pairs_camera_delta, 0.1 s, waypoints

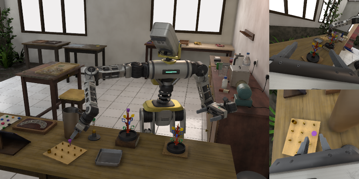R -365 275 1520, -59 73 34, 14 -33 93, 36. L 419 155 1507, -90 21 -38, -43 -31 85, 110. Base. Camera 1649, 2 -94 -33

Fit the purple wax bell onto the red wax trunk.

R: position x=-9 y=+12 z=+5 | L: position x=+0 y=+0 z=+0 rotation rx=-0.1 ry=-0.3 rz=-0.7 | base forward=+0 left=+0 turn_left=+0.0
